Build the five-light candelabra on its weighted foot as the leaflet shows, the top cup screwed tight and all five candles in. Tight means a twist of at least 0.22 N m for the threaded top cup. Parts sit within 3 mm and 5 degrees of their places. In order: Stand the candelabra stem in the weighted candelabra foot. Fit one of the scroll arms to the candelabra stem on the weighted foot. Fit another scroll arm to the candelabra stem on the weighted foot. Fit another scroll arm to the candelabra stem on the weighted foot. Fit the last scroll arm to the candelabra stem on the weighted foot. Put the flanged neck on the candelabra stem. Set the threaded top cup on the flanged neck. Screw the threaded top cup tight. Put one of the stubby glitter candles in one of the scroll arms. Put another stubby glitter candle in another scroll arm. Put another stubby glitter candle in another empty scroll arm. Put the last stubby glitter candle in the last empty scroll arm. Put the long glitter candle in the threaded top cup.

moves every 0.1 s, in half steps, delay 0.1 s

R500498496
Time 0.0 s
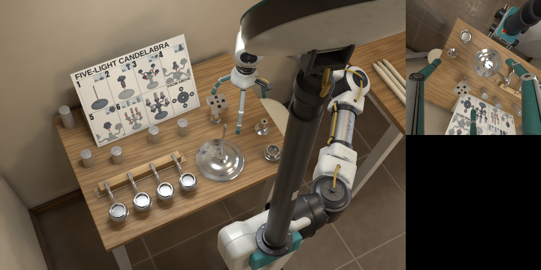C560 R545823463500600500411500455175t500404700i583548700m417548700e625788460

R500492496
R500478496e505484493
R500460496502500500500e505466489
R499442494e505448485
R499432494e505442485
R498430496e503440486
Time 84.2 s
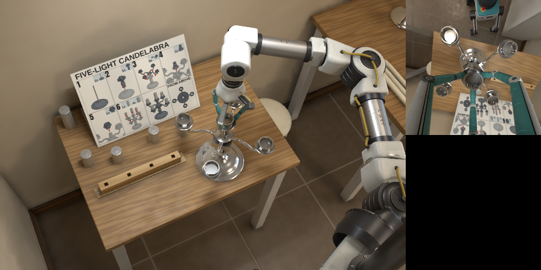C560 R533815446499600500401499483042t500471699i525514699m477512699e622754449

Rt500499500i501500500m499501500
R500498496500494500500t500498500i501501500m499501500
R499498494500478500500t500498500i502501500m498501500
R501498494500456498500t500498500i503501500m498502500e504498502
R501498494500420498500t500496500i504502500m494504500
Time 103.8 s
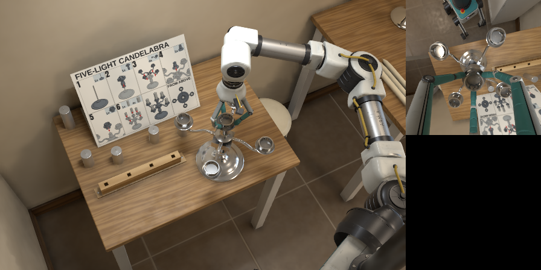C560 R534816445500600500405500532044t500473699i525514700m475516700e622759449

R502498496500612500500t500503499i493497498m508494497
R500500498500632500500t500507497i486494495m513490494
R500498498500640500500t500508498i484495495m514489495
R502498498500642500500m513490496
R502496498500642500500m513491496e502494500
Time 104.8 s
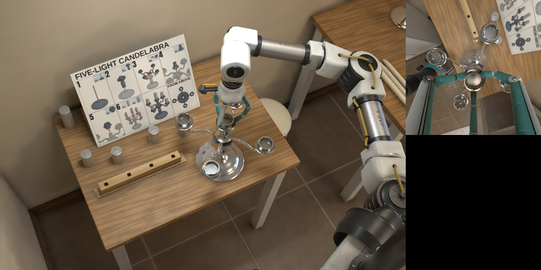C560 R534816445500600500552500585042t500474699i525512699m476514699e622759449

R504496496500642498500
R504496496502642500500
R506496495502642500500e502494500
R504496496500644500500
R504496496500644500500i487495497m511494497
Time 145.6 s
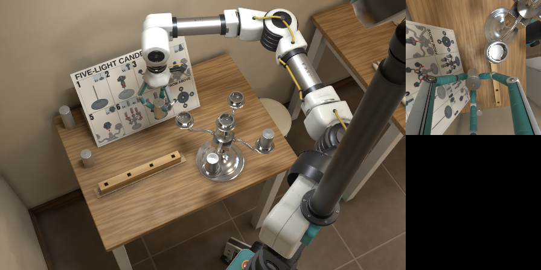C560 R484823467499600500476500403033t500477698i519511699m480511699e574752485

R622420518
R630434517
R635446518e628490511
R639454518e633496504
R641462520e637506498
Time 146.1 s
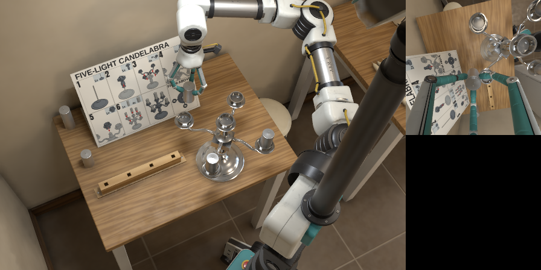C560 R507809472499600500476500403033t500477698i519511699m480511699e594749488

R643468519e636512490
R639484518
R630508517
R602532512
R563548506
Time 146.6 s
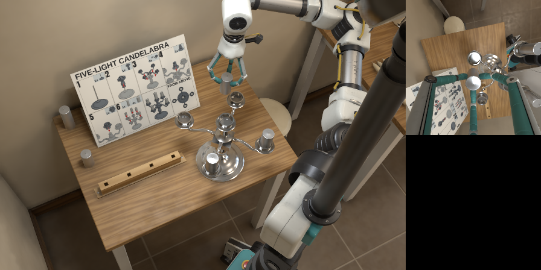C560 R539805477499600500476500403033t500477698i519511699m480511699e628753486

R526546501
R506530497
hold
hold
hold
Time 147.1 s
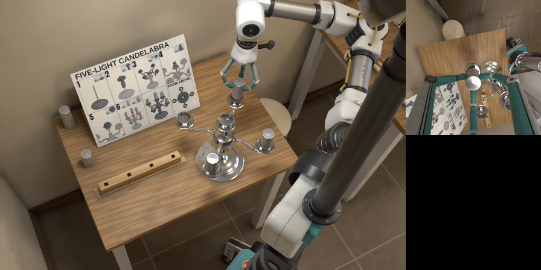C560 R545813478500600500476500403033t500477698i519511699m480511699e632756485

R500506498498500500500
R500518500496500500500
R500526500
R500528498
R500526498
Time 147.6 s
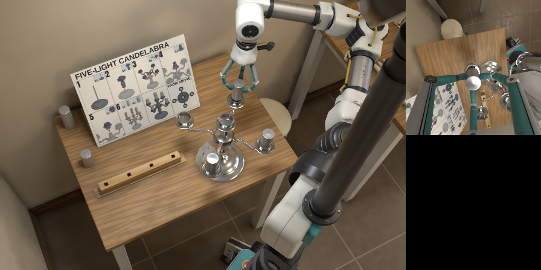C560 R545815478500600498476498403033t500477698i519511699m480511699e632757485

R502524496
R502516496
hold
hold
hold
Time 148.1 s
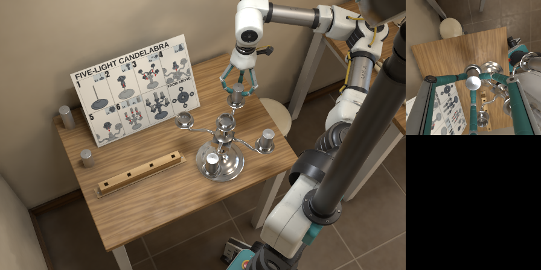C560 R545820478500600498476498403033t500477698i519511699m480511699e633758484

hold
R500496498t500509498i488493496m514492496
Rt500503500i495497499m505497499
Rt500499500i501500500m499500500
R500492496i501501500m499501500
R500474496t500499500i501501500m499501500
R495452494t500498500i502501500m498501500
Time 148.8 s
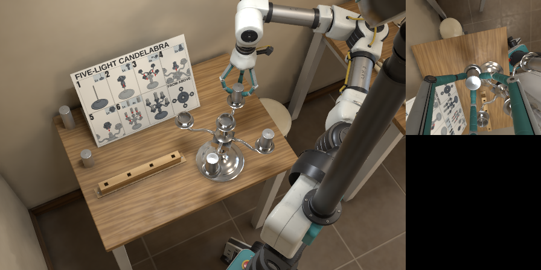C560 R545820478500600498476498403036t500475699i521512699m478512699e633758484

R471436487502500502500t500494500i505503500m495503500
R441434478t500491500i508504500m493504500e445466514
R402462466502500504500t500494501e410466519
R375496457502500504500t500497501i504502500m497502500
R358524450504500504500
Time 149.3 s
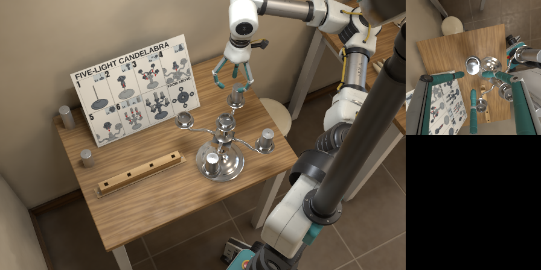C560 R537810476499600499476499403053t500467699i528516699m472516700e624753487

R354536451504500504500t500499500
R354540449504500504500
R356540449503500506500
R356542449503500506500
R356542451503500506500
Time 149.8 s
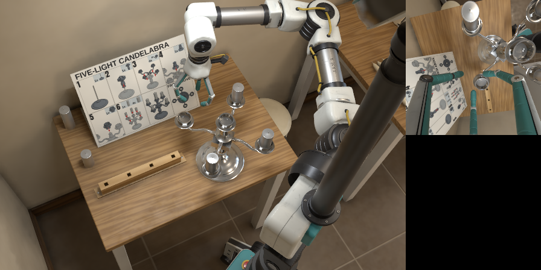C560 R503818465497600501476501403056t500465700i530517699m471517700e587751488

R356542451505500506500
R354540449505500508500e369508461
R354540449
R354540449505500508500
R356542451
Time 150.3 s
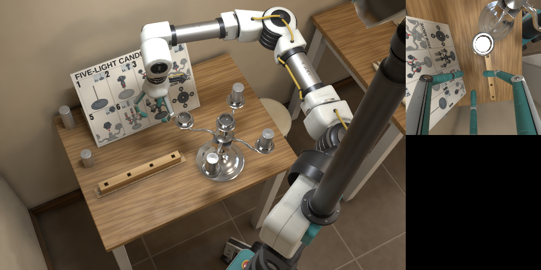C560 R475826455494600503476502403056t500465700i530517699m471517700e563753481

R356542451505500506500
R356540451505500506500
R356542451505500508500
R359550454
R365562458505500508500
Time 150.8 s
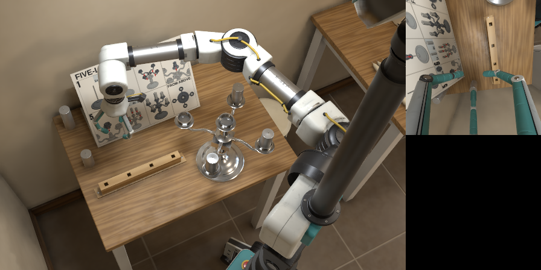C560 R444835445492600505475503403056t500465700i530517699m471517700e536758463

R386584468
R409600479505500508500
R443596492
R468578499505500506500
R486546503
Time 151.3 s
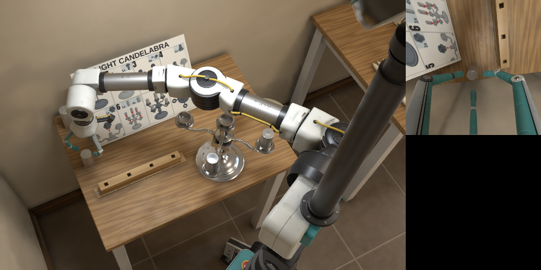C560 R420853438489599507475504403056t500465700i530517699m471517700e517770439

R496522500
hold
hold
hold
hold
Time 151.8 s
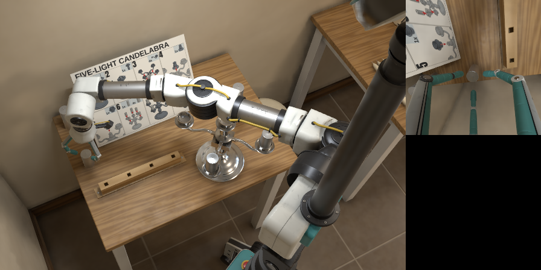C560 R418859439487599508475505403056t500465700i530517699m471517700e516774436

R502496498
hold
hold
R504496498
hold
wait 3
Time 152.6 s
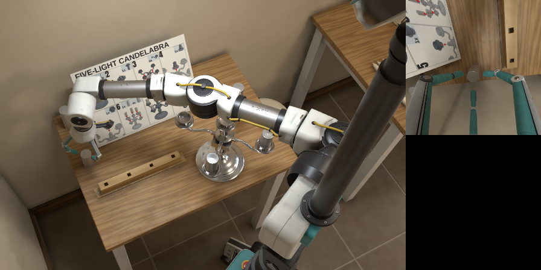C560 R418859439487599509475505403056t500465700i530517699m471517700e516774437

R498522500
R494544503
R494562503
R494560501
R498542500
hold
